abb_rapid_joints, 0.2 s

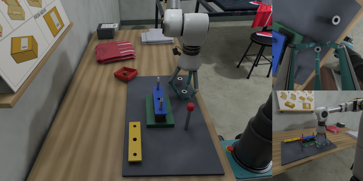R joints 90 39 -101 116 -99 79 83, 401 -77 33, 0 0 -100, -100 10 0, 17, tips 0 -16 198, 13 7 198, -12 7 198. Torso joints 315. Camera 625 473 542, -4 -77 -64, -100 8 -4
MoveAbsJ [89.8,39.4,-100.8,115.7,-98.6,79.4,82.9], vmax, fine, tool0;
g_MoveTo 17.0;
Set_thumb [0.0,-15.6,197.8];
Set_index [13.2,7.2,198.3];
Set_middle [-12.4,6.6,198.3];
Set_torso [315.0];

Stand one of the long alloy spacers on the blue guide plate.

MoveAbsJ [94.6,39.7,-98.9,116.7,-93.1,82.3,82.7], vmax, fine, tool0;
g_MoveTo 2.0;
Set_thumb [0.0,-11.7,196.4];
Set_index [5.2,3.9,195.4];
Set_middle [-4.8,3.8,195.8];
